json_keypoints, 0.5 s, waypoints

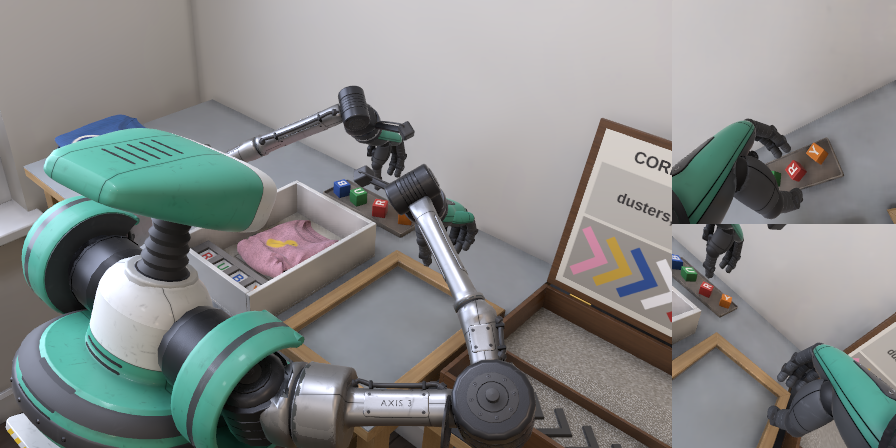R 544 -172 164, 9 1 -100, 99 12 9, 34, tips 15 22 125, 21 71 125, 4 71 125, -13 71 121, -28 74 109. L 715 85 133, 3 0 -100, -98 -18 -3, 49, tips 15 -15 124, 24 -78 125, 6 -79 125, -10 -40 66, -22 -39 60. Base. Camera -279 -724 873, 60 57 -56, 70 -72 2
{"right": {"points": [533.4, -173.0, 283.4, 517.7, -174.7, 161.5, 570.6, -168.5, 166.4], "thumb": [15.3, 22.5, 124.5], "index": [21.0, 70.9, 125.4], "middle": [3.9, 71.1, 125.1], "ring": [-12.6, 71.3, 121.2], "little": [-27.6, 73.5, 108.8]}, "left": {"points": [711.3, 84.7, 252.5, 681.0, 78.2, 131.6, 748.5, 90.8, 133.5], "thumb": [15.1, -14.8, 124.0], "index": [24.1, -78.2, 125.5], "middle": [6.3, -78.8, 125.4], "ring": [-10.1, -40.4, 66.3], "little": [-21.7, -39.4, 59.8]}, "base": [0.0, 0.0, 0.000]}

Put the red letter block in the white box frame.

{"right": {"points": [533.5, -173.0, 283.4, 517.8, -174.7, 161.4, 570.6, -168.4, 166.3], "thumb": [15.3, 22.6, 124.5], "middle": [3.9, 71.5, 126.0], "ring": [-12.2, 71.8, 121.7], "little": [-27.6, 73.6, 108.7]}, "left": {"points": [747.3, 121.4, 207.5, 718.1, 104.2, 87.3, 778.5, 138.0, 87.7], "thumb": [15.2, -13.9, 123.9], "index": [24.0, -79.1, 125.5], "middle": [6.3, -78.7, 124.9], "ring": [-10.6, -40.5, 66.3], "little": [-21.3, -39.4, 59.2]}}
